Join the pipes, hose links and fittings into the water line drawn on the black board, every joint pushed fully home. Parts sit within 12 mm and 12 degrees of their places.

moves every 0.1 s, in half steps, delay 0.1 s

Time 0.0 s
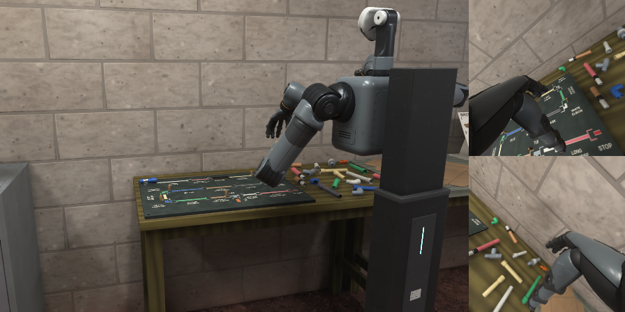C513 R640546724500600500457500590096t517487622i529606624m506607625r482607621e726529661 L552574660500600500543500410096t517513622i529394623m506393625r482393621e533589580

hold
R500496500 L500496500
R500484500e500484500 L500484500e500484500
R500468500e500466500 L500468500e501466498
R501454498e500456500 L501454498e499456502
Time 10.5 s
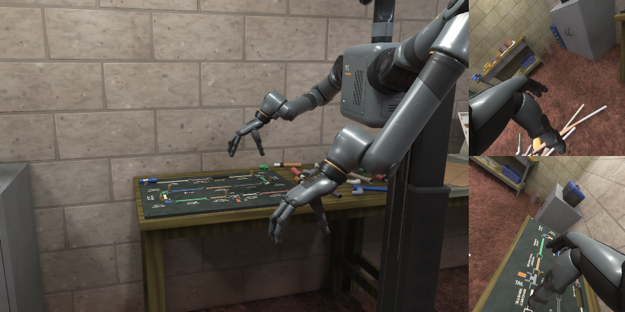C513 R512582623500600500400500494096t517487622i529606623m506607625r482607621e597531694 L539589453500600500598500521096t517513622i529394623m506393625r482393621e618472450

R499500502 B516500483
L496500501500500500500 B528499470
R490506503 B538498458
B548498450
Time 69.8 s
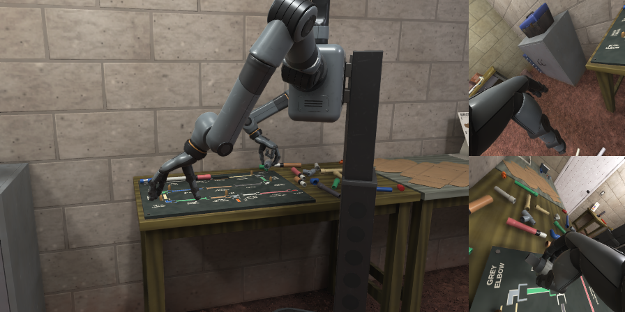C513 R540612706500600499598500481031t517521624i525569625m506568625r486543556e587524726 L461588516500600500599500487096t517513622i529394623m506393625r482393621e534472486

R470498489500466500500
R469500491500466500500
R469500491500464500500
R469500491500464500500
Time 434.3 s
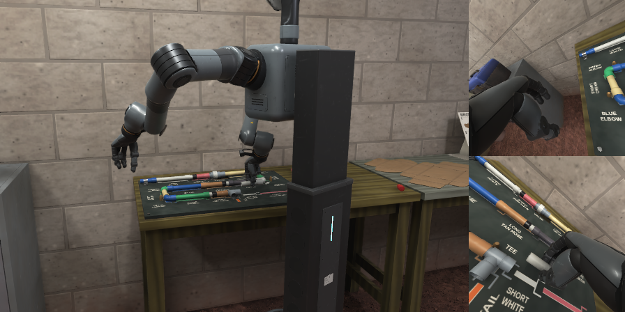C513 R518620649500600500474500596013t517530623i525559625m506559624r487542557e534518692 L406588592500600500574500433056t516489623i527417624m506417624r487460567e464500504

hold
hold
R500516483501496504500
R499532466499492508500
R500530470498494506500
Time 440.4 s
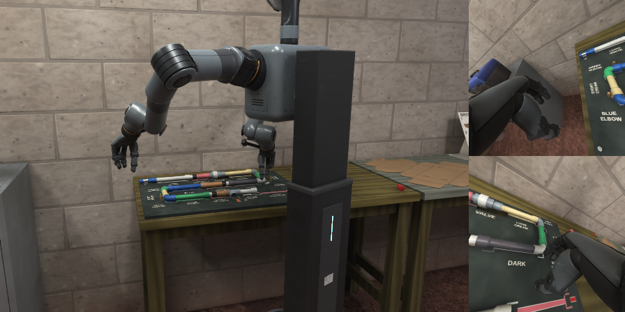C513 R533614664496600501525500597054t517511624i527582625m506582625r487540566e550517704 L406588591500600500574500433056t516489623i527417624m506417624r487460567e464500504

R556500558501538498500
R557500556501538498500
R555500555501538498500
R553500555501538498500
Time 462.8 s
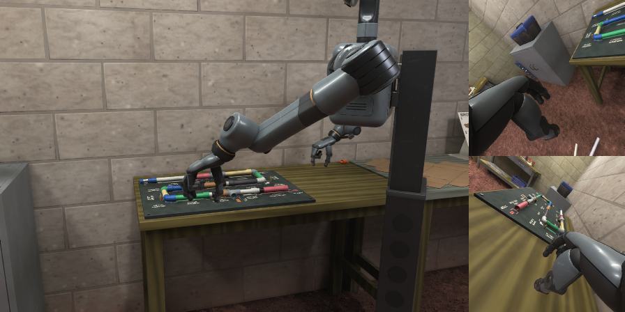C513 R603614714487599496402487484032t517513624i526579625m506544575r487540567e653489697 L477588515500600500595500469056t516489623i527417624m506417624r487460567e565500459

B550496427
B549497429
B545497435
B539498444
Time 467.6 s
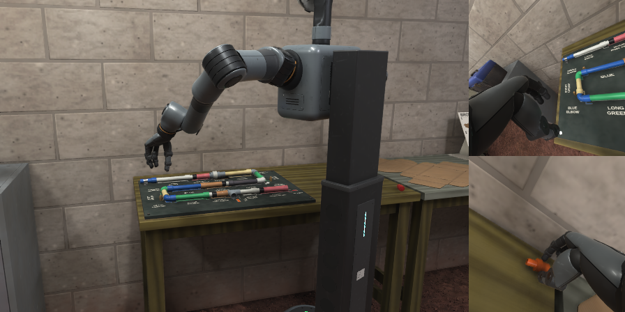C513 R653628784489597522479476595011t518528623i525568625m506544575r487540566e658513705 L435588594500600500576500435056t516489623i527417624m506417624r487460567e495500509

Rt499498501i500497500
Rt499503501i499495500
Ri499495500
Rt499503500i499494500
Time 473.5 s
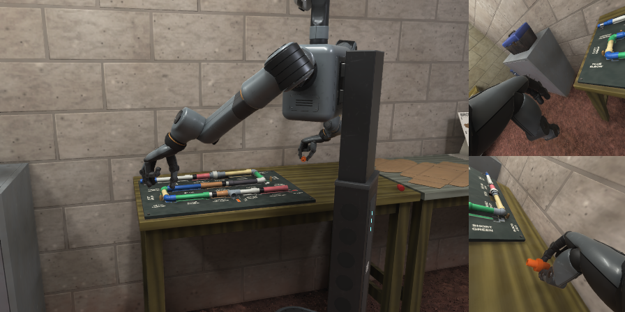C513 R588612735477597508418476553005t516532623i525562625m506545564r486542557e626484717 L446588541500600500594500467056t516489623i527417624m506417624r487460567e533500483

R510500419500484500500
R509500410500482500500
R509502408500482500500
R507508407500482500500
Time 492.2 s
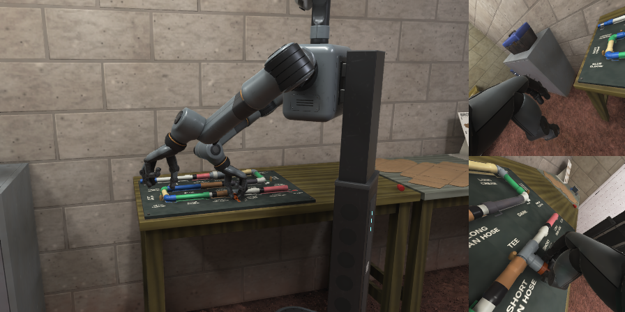C513 R502625624500600499594501534011t511530623i525561625m506555624r486543557e531540669 L446588541500600500594500467056t516489623i527417624m506417624r487460567e533500483

R503500484 L501500498
hold
L503500492
R502500488t505532487r500500499
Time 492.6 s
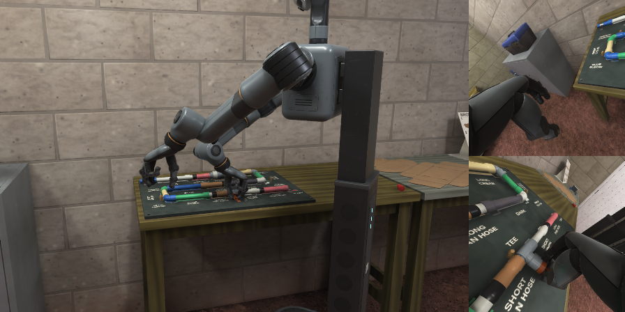C513 R502625623499600500594500534011t514530623i525561625m506554624r486543557e531540667 L446588542500600499594500467056t516489623i527417624m506417624r487460567e532500483

hold
hold
R502500501t503524491i499487495m500489494
R499500510t501509498i500495499m500496498
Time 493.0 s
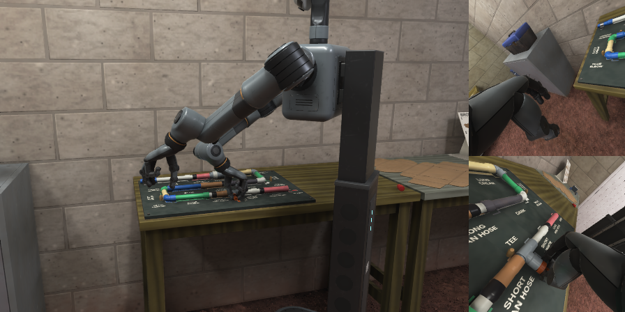C513 R502625623499600500594500534011t513530623i525561625m506554624r486543556e531540667 L446588541500600500594500467056t516489623i527417624m506417624r487460567e533500483

R499500508t501500500i500501500m500501500 L500500500
Rt501499500i500501500m500501500
Rt501499500i500502500m500502500
Rt501498500i500502500m500502500
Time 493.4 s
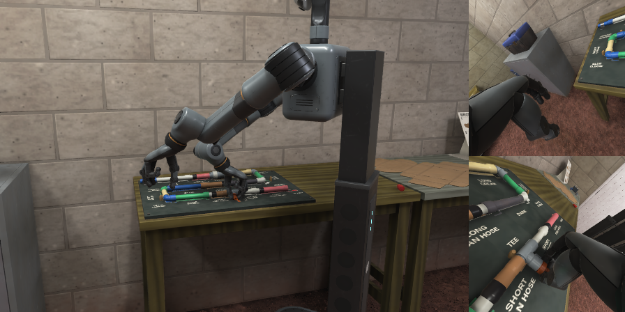C513 R502625624499600500594501535015t513528624i525563625m506556625r486543556e531540668 L446588541500600500594500467056t516489623i527417624m506417624r487460567e533500483

R499500502t502495500i501505500m500507500r500499502 L499500502
R499498502t503490500i501510500m500515500r500498506
R501484498t504484500i501514500m500518500r500497506
R505468493t503484500i502516500m500519500r500498506
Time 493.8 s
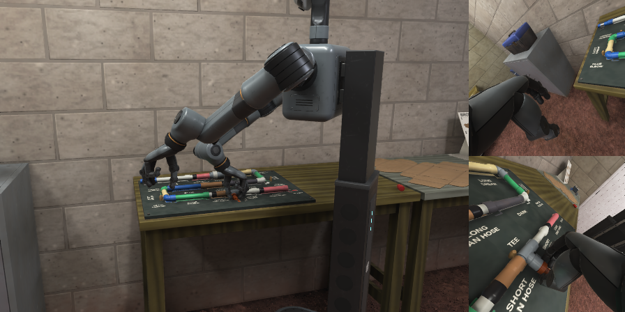C513 R501625624499600500594501535027t514523624i525569625m506564625r487542559e531540668 L446588541500600500594500467056t516489623i527417624m506417624r487460567e533500483

R516458497t501492500i501510500r500499505
R533454503501502498500t500498500i500504500
R561466513501506498500
R586482520501510496500
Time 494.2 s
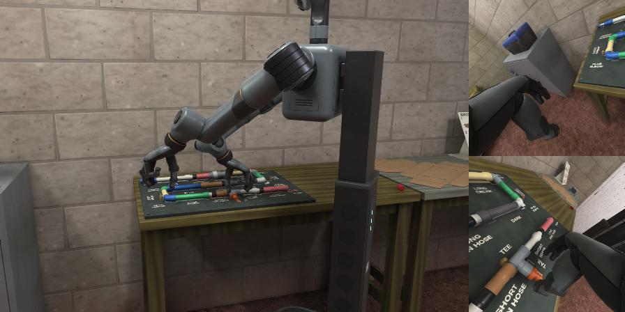C513 R505617624500600500594500534057t517510624i527583625m506582625r487540566e531537675 L446588541500600500594500467056t516489623i527417624m506417624r487460567e533500483

R602494523502510494500r500500501e543520564
R604500524502510494500e549522560
R605502522502510494500
R605500522500510494500
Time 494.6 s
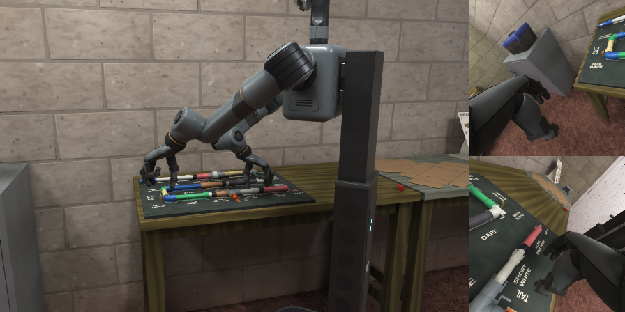C513 R526614628502600501596498527056t517510624i527583625m506583625r487540567e539540689 L446588541500600500594500467056t516489623i527417624m506417624r487460567e533500483

R606500523500510494500
R606500525502510494500
R606502525502510494500
R604500524499510496500
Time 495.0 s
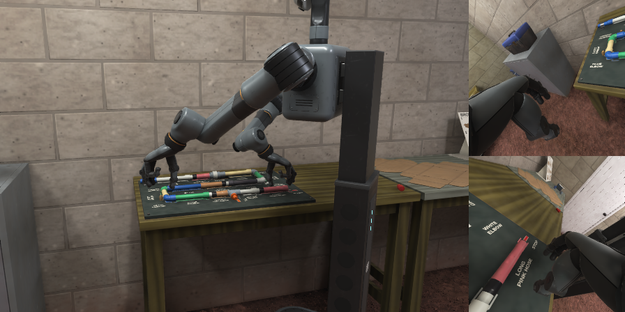C513 R549614634505600501598495520056t517510624i527583625m506583625r487540567e551542700 L446588541500600500594500467056t516489623i527417624m506417624r487460567e533500483

R605500522499510496500
R605500522500510494500
R602500523500508494500
R602500523502508494500
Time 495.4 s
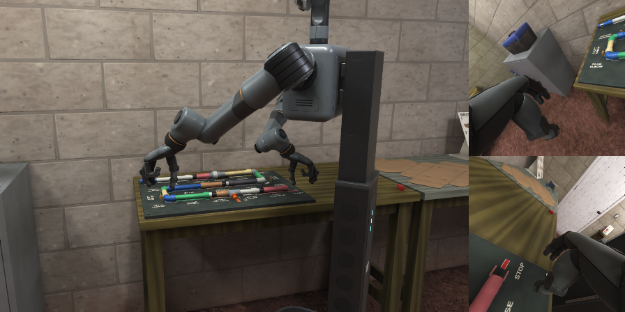C513 R573615639508600501599491512056t517510624i527583625m506583625r487540567e564542710 L446588541500600500594500467056t516489623i527417624m506417624r487460567e533500483

R605498522502510494500
R605498522499510496500
R602500523499510496500
R604500524500510494500
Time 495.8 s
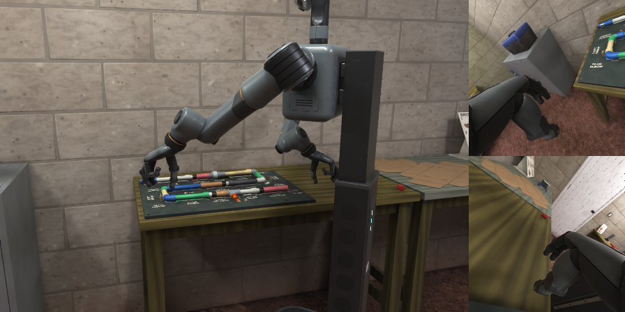C513 R596614644512599501599488505056t517510624i527583625m506583625r487540567e578538717 L446588541500600500594500467056t516489623i527417624m506417624r487460567e533500483

R604498524500510494500
R602498523499510496500
R605500522499510496500
R605500522500508494500
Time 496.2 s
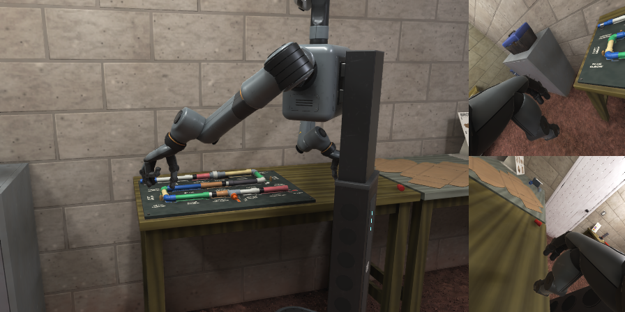C513 R619615650515599500599485497056t517510624i527583625m506583625r487540567e593531722 L446588541500600500594500467056t516489623i527417624m506417624r487460567e533500483

R604498524500508494500
R604498524499510496500
R604498524499510496500
R605500522499510496500e566452494
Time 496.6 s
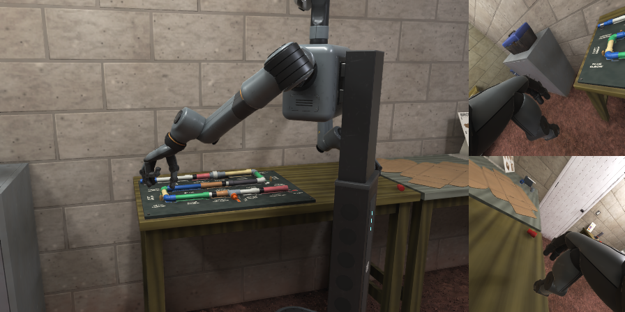C513 R642615655518598498598482490056t517510624i527583625m506583625r487540567e607522724 L446588541500600500594500467056t516489623i527417624m506417624r487460567e533500483

R605500522499510496500e570452487
R604498524499510496500e556456486
R600498525499510496500e538466488
R590500521499508496500e529478489 L500500500
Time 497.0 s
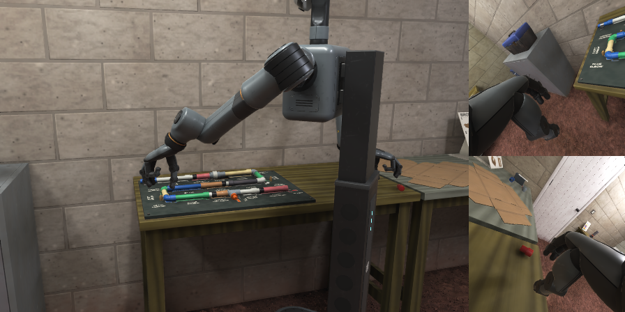C513 R666615660521598496596479483056t517510624i527583625m506583625r487540567e621512722 L446588541500600500594500467056t516489623i527417624m506417624r487460567e533500483

R565508514499506497500e523494489
R539516510499504497500e511510493
R520516505e503514497
R510508501
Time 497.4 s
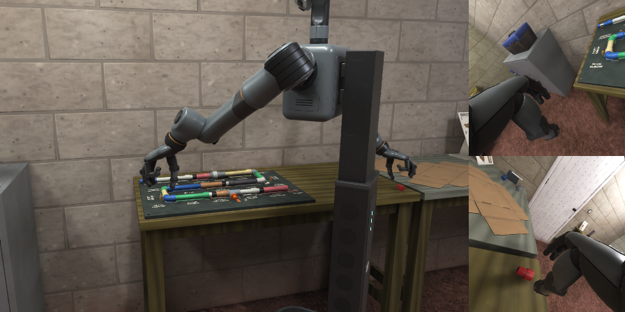C513 R681617664523597495595476478056t517510624i527583625m506583625r487540567e626510720 L446588541500600500594500467056t516489623i527417624m506417624r487460567e533500483

hold
R500502500
hold
hold
hold
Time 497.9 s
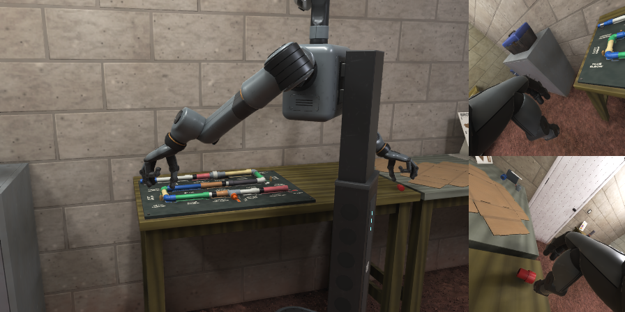C513 R682618664524597495595476478056t517510624i527583625m506583625r487540567e626511720 L446588541500600500594500467056t516489623i527417624m506417624r487460567e533500483

R499516504t500506500i500496500m500495500
R497532508t500510500i499490500
R498540506499498502500t500505500i499494500m500495500
R499542504t500504500i500495499m500495500
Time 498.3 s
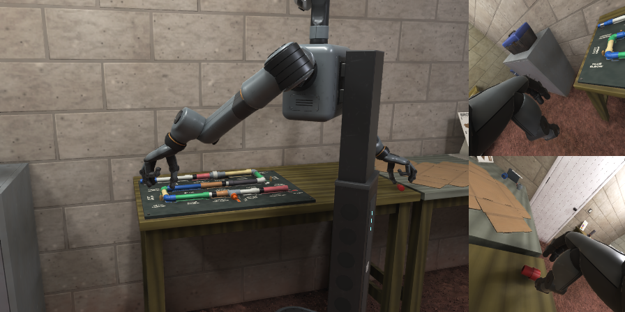C513 R682622665523597495595476478044t517517624i526577625m506579625r487540567e625514719 L446588541500600500594500467056t516489623i527417624m506417624r487460567e533500483

R499536502t500499500m500499500
R500526500t500507499i500494499m500497499r500500499
R501516498t500501500i500499500m500498500r500501500
R502514501t500505500i500499500m500497500
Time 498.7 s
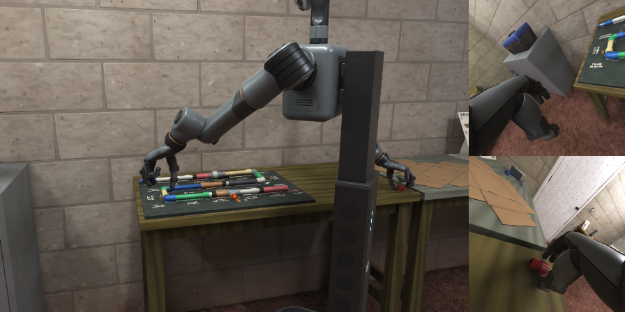C513 R682629665523597495595477479038t517519623i526572624m506575624r487540566e625520718 L446588541500600500594500467056t516489623i527417624m506417624r487460567e533500483

R504514501500500500500t500513498i500495499m500493499r500500498
R504514501t501518496i499492498m500491497r500500497
Rt500497501i500503501m500501501r500500501
Rt500489502m500505501r500500502
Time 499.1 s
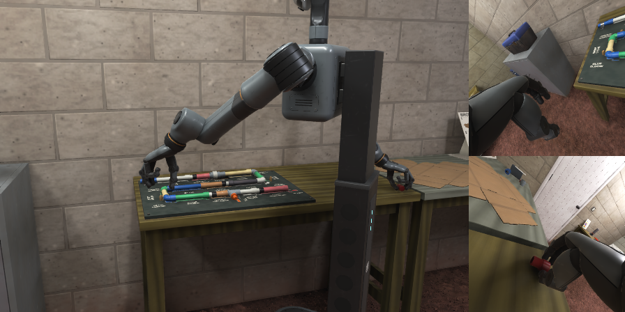C513 R682630665522597495595477479019t517532621i525568623m506567623r487540564e625521718 L446588541500600500594500467056t516489623i527417624m506417624r487460567e533500483

Rt499490503i500503501m500501502
Rt499493502m500496500
hold
Rm500495500
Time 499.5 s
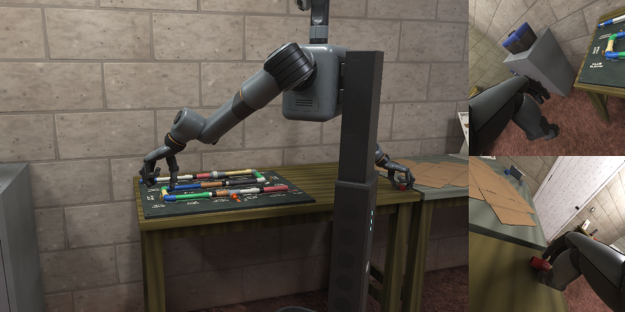C513 R682629665523597495595477479025t518529622i526572625m506568625r487540567e625521718 L446588541500600500594500467056t516489623i527417624m506417624r487460567e533500483

Rm500495500
Rm500495500
Rm500495500
Rm500495500
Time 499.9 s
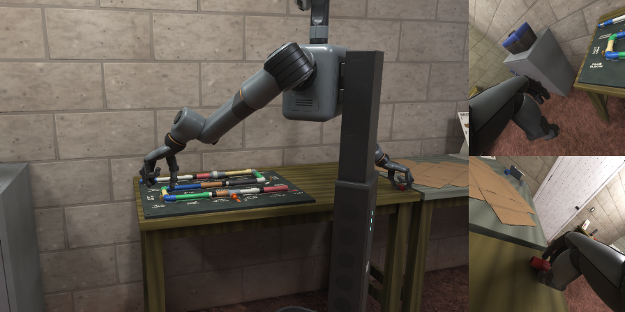C513 R682629665523597495595477479022t517529622i526572625m506563625r487540567e625521718 L446588541500600500594500467056t516489623i527417624m506417624r487460567e533500483

Rm500495500
Rm500495500
Rm500495500
Rm500494500
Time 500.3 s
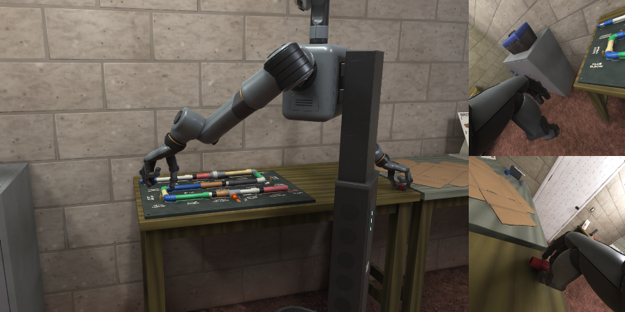C513 R682629665523597495595477479019t517529622i526572625m506557625r487540567e625521718 L446588541500600500594500467056t516489623i527417624m506417624r487460567e533500483

Rt500498501i500498500m500499499
Rt500505499i500494499m500496497r500500498
Rt501512497i499491498m500494496r500500497
Rt501514497i499491498m500493497
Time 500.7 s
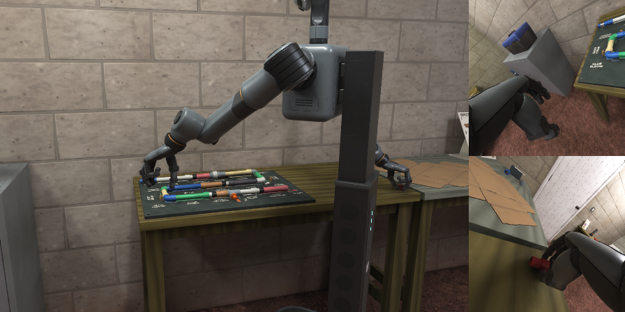C513 R682630665523597495595477479013t518532622i526569624m506552623r487540566e625521718 L446588541500600500594500467056t516489623i527417624m506417624r487460567e533500483

Rt501512497r500500497
Rt501512497i499490498r500500497
Rm500496499r500500497
Ri499489498r500500497
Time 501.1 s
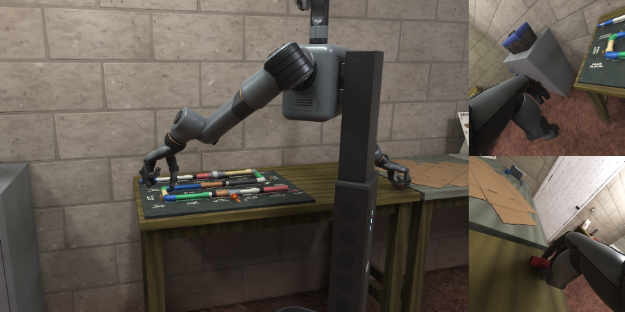C513 R682630665523597495595477479008t517534622i526569625m506549622r487541562e624522718 L446588541500600500594500467056t516489623i527417624m506417624r487460567e533500483

Rt501513496i499488497
Rm500496498r500501497
hold
hold
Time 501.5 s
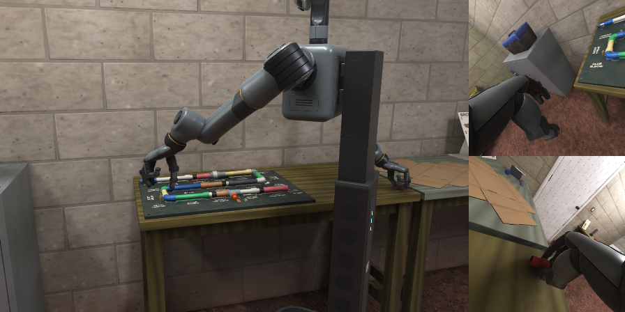C513 R682630665523597495595477479008t517534622i525568625m506548623r487541558e624522718 L446588541500600500594500467056t516489623i527417624m506417624r487460567e533500483

R496478501500498500500t502514496i499488497r500501499
R485450501500492500500
R464436500499482502500t501509498i499491498m500499500r500501499
R439438498501472504500t502510497i499490498m500498500
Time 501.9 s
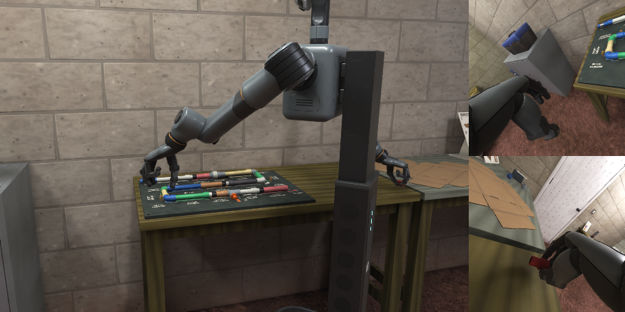C513 R679623665523597496596477483008t517534622i525568625m506548623r487542557e625517719 L446588541500600500594500467056t516489623i527417624m506417624r487460567e533500483

R425456497501466504500t502513496i499489497m500497499
R422474500501464504500t502515495i499488497m500496498e476516507
R420488499501462504500e473536505
R420496499501462504500t502516495i499487497m500495498e473544503
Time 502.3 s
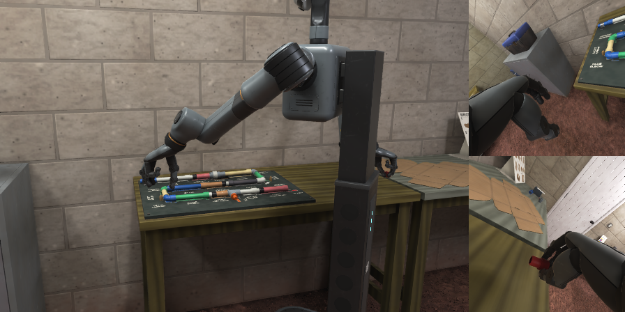C513 R663614665520598501598480508008t517534623i525568625m506548623r486543556e623513721 L446588541500600500594500467056t516489623i527417624m506417624r487460567e533500483

R422498498501462504500e470550500
R422500500500462506500e465552498
R422500498498462506500
R422502498499462504500
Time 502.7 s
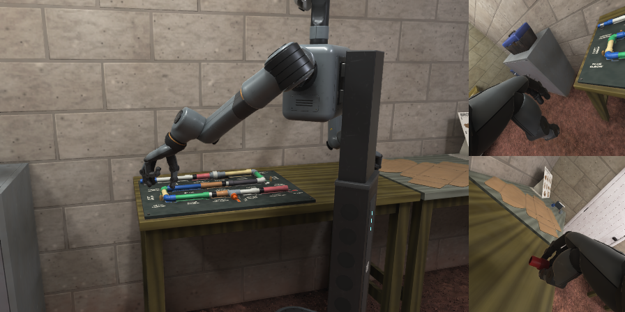C513 R646614665515599506592484536007t517534623i525568625m506547623r486543556e616522721 L446588541500600500594500467056t516489623i527417624m506417624r487460567e533500483

R422502498499464504500
R422502498499464504500e441548494
R422502498498462506500t502513496i499488497m500498499e416548492
R422502500498462506500t502511497i499490497m500499500e400540490
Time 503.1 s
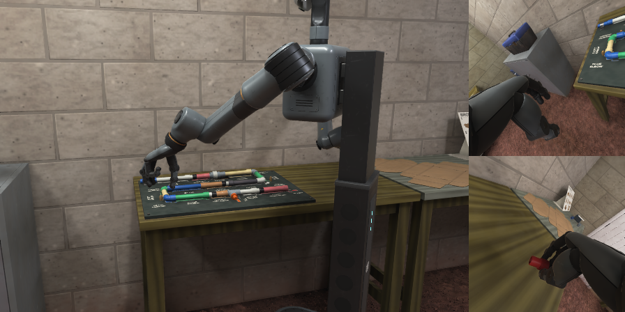C513 R628614664510599508578487561007t517534623i525568625m506547623r486543556e605533720 L446588541500600500594500467056t516489623i527417624m506417624r487460567e533500483

R422500500497462503500e391532485
R422500500497464503500e388520480
R423500501497464503500m500499499e387510473
R424502499497462503500e386500468
